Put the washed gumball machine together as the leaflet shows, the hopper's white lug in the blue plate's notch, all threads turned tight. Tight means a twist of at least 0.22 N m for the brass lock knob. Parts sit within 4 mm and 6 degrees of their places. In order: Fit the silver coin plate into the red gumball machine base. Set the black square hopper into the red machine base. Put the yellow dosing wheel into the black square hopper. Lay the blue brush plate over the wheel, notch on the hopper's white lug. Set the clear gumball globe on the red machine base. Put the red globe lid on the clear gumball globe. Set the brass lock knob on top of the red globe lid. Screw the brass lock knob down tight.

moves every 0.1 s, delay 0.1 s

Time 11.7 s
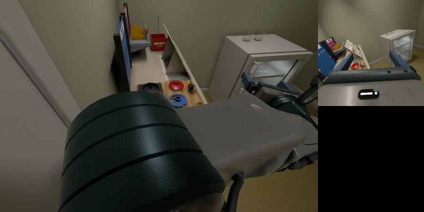C545 R584565349517508598597517482110e497528262 E490545

hold
E493502
E475506
E449512
E418519
E389525
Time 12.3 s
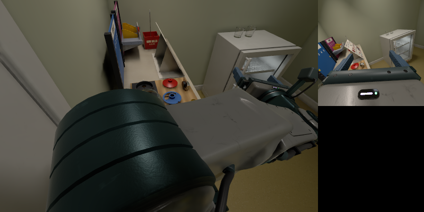C547 R570565358505508600598517494110e494527262 E483546

E364531
E344536
E331539
E326540
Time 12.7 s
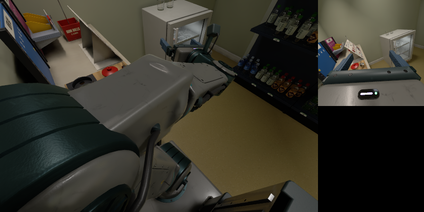C554 R492562377451508587586517547110e479525254 E451554

E328539
E337537
E354534
E376529
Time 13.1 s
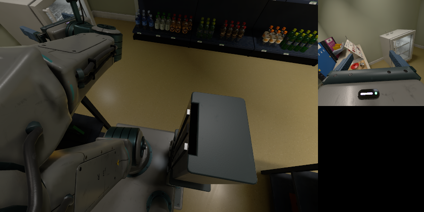C564 R393559330404508527528517595110e470522235 E406564

E404522
E436515
hold
hold
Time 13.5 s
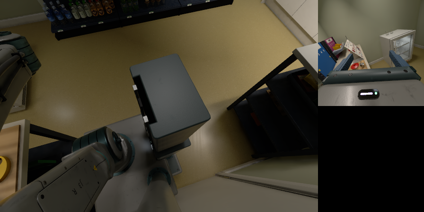C569 R368558290401508493495517598110e473521226 E386569

hold
hold
hold
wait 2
B496500500
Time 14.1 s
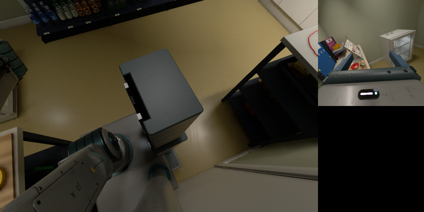C569 R367558288401508492493517598110e473521226 E385569

B484500500
B468500500
B454500500
B446500499
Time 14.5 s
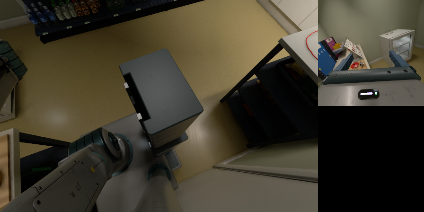C569 R367558288401508492493517598110e475521227 E385569

B445500499
B452500499
B465500500
B482500500
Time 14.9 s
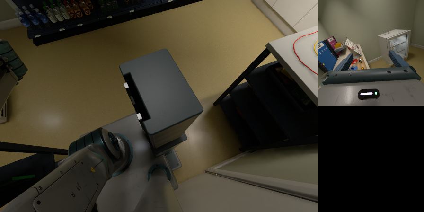C569 R367558288401508492493517598110e473521226 E385569

B496500498
B504500493
B506500485
B507500477
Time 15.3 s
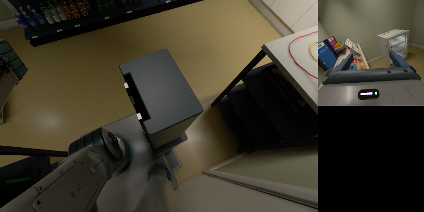C569 R367558288401508492493517598110e472521226 E385569

B509500470
B512500464
R500500501 B514499457
B516499451
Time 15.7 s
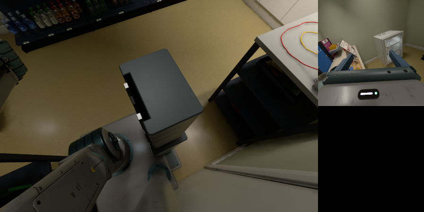C569 R367558288401508492493517598110e471521225 E385569

B517499446
B519499442
B521499436
B523498430
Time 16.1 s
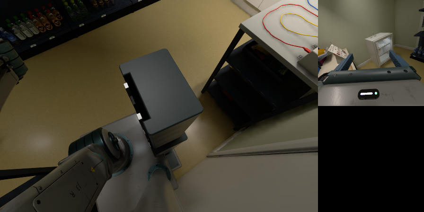C569 R367558288401508492493517598110e471521225 E385569

B524498425
B526498422
B527498421
B528498417
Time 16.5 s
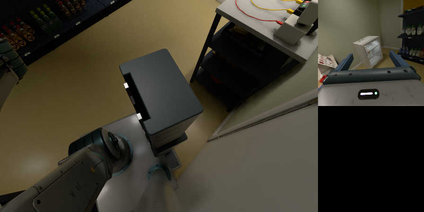C569 R367558288401508492493517598110e470521225 E385569

R500500501 B528498414
R500500501 B528497412
B529497411
B529497412
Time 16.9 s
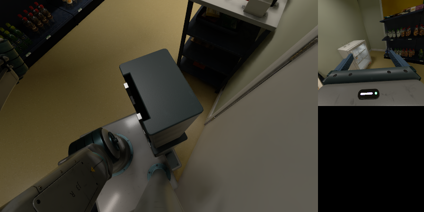C569 R367558288401508492493517598110e470521225 E385569

B529497414
B529497413
B529497414
B528497416
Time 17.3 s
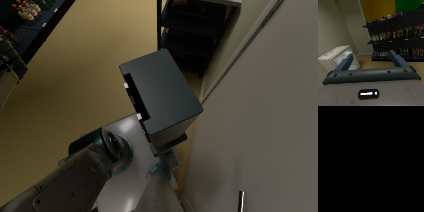C569 R367558288401508492493517598110e473521226 E385569

B527497419
B526497422
B525498425
B524498429
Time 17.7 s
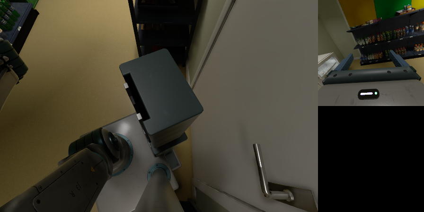C569 R367558288401508492493517598110e473521226 E385569

B522498432
B521498436
R500500500 B519498441
B517498447
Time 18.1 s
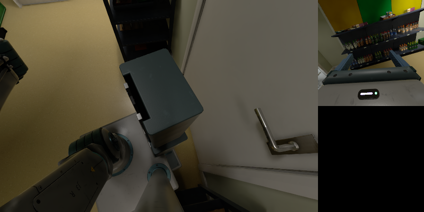C569 R367558288401508492493517598110e471521225 E385569

B515498453
B513498460
B511499466
B509499472
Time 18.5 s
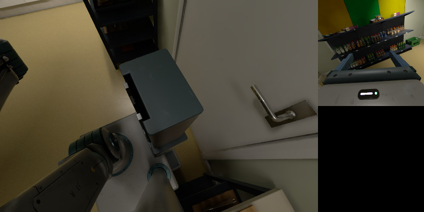C569 R367558288401508492493517598110e472521226 E385569

R500500500 B507499478
B504499485
R500500499 B502499492
hold
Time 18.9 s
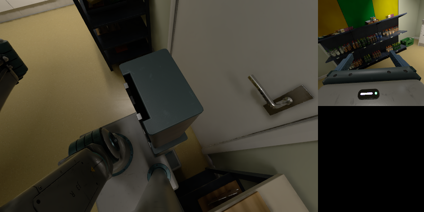C569 R367558288401508492493517598110e473521226 E385569

hold
hold
B500500500
E507499
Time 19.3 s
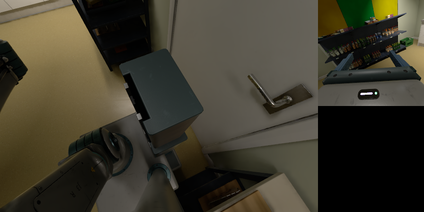C569 R367558288401508492493517598110e473521226 E385569

E524496
E548492
E576488
E602484
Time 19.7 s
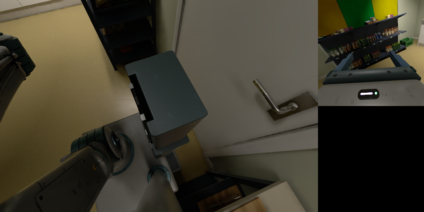C568 R373559302400508503504517598110e472521229 E392568

E627481
E648477
E664475
E676473
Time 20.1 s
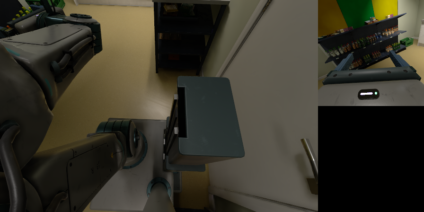C563 R424560357415508553553517583110e471522243 E422563

E682472
E683472
E678472
E668474
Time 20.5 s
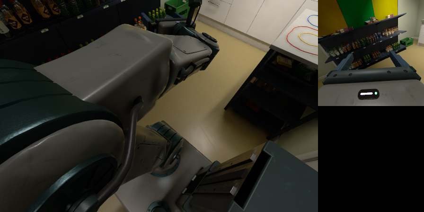C557 R528561375474508596596517524110e485524260 E465556

E653476
E633480
E609483
E582487
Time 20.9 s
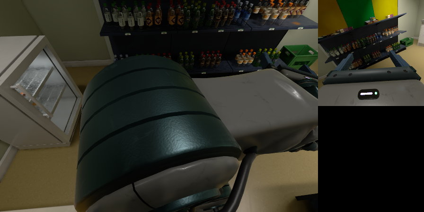C551 R607563331537508593591517463110e504526263 E502551

E553492
hold
hold
hold
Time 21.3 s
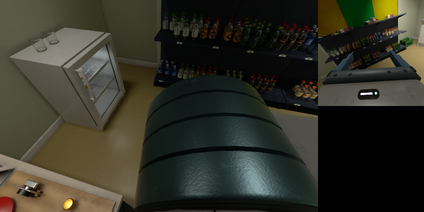C549 R626564303557508582580517443110e511526262 E515549

hold
hold
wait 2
B503500500
B511500500
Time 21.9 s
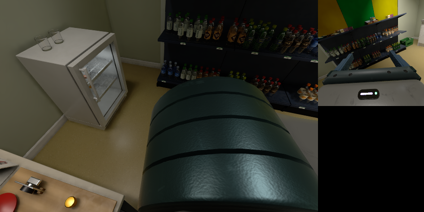C549 R627564302558508581580517442110e511526262 E515549

B522500500
B533500502
B543500504
B552501505
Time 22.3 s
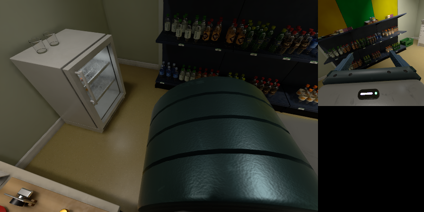C549 R627564302558508581580517442110e511526262 E515549

B560501504
B565501503
B568501500
B570501500
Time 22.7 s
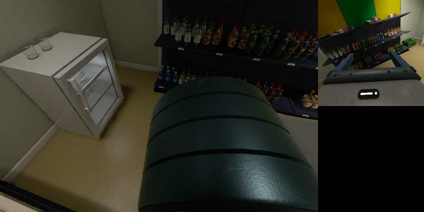C549 R627564302558508581580517442110e511526262 E515549

B570501500
B568501499
B564500498
B558500498
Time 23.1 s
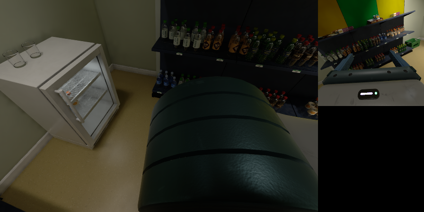C549 R627564302558508581580517442110e511526261 E515549

B551500499
B542500500
B532500500
B521500499
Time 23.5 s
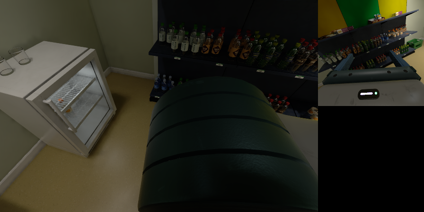C549 R627564302558508581580517442110e511526261 E515549

B510500500
B504500501
B503500505
B506500509
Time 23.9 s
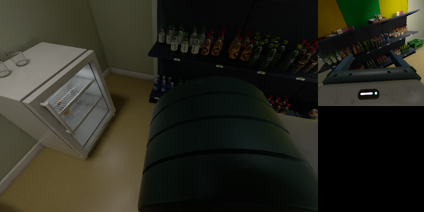C549 R627564302558508581580517442110e511526262 E515549

B509501515
B513501520
B516501525
R500500501 B518501528
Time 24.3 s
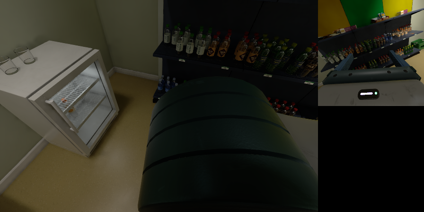C549 R627564302558508581580517442110e511526262 E515549

B520501532
B523501537
B527501541
R500500501 B529502546
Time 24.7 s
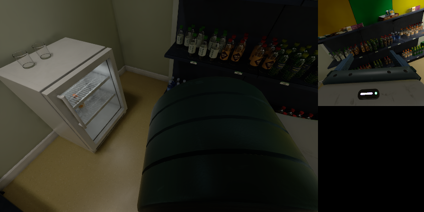C549 R627564303558508581580517442110e511527262 E515549

B532502549
B534502553
B536502555
B538502560
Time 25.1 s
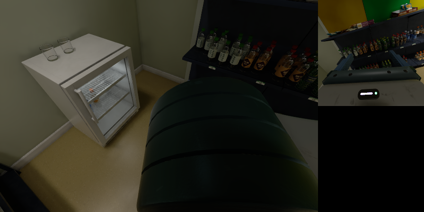C549 R627564303558508581580517442110e511527261 E515549

B540503564
B543503567
B545503570
B546503571
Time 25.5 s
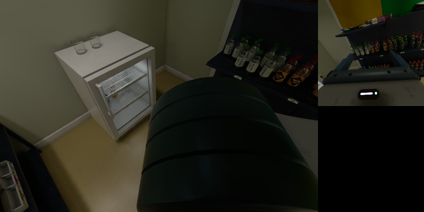C549 R627564303558508581580517442110e511527262 E515549

R500500501 B548504576
B549504579
B551504581
R499500500 B552505581
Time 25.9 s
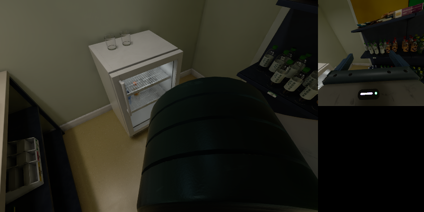C549 R627564303558508581580517442110e511527260 E515549

R499500500 B554505584
B555505585
B555505585
B556505588
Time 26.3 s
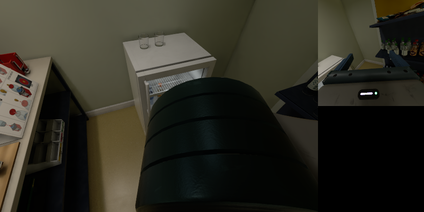C549 R627564303558508581580517442110e511527262 E515549

B556506589
B557506589
B557506589
B557506588
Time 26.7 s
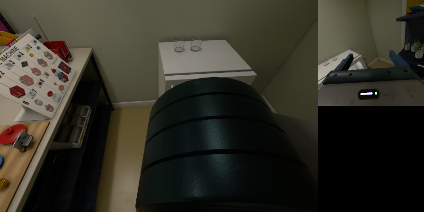C549 R627564303558508581580517442110e511527260 E515549

B557506589
B557506588
B557505586
B556505585
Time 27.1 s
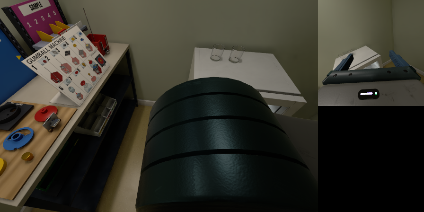C549 R627564303558508581580517442110e511527262 E515549

B555505584
B555505584
B554505582
B553505580
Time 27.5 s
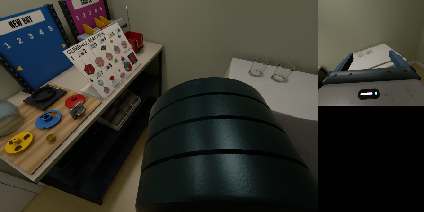C549 R627564303558508581580517442110e511527261 E515549

B551505577
B550504574
B548504571
B547504569
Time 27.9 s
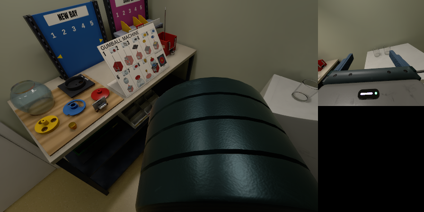C549 R627564303558508581580517442110e511527261 E515549

B545503567
B544503563
B542503561
B539503559
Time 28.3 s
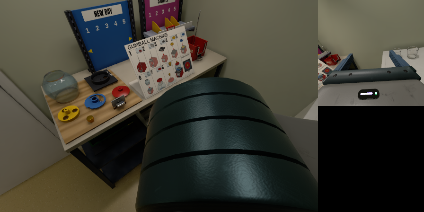C549 R627564303558508581580517442110e511527262 E515549

B537502554
R500500499 B535502549
B533502546
B530501543
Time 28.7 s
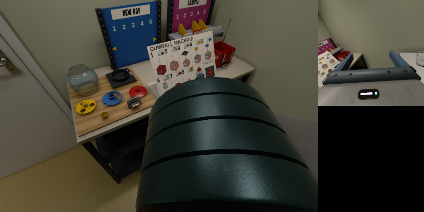C549 R627564303558508581580517442110e511527261 E515549

B528501538
R500500499 B525501534
B523501532
B520500527
